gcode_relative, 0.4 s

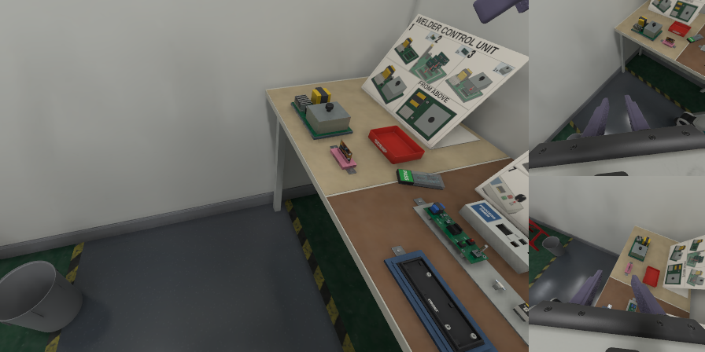R 425 -311 449, 57 25 -79, 40 -92 0, 68. L 512 323 364, 47 -32 -82, -56 -83 0, 38. Base. Head -8 46. Camera 150 -11 509, 69 -10 -72, -14 -99 0

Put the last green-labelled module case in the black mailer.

T1 G91 G1 X16.6 Y-14.1 Z-32.1 A0.5 B0.8 C-12.3 S67.8
M100 (base) 0.4 0.0 0.0
